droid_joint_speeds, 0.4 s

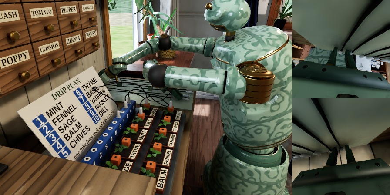R joints 119 18 -117 62 -132 50 -122, 850 -170 -6, 73 -4 -68, 7 100 1, 25. L joints 113 -12 -103 72 -80 115 30, 375 -100 -5, -73 13 -68, -19 -98 1, 24. Torso joints 85. Base. Camera 422 881 463, 11 -89 -44, -99 -12 -1

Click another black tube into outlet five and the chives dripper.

[-0.06, -0.08, 0.04, -0.24, 0.14, -0.07, -0.17, 0.78, -0.04, 0.06, 0.04, 0.20, 0.01, -0.13, 0.20, 0.78, 0.000, 0.000, 0.000, 0.000]
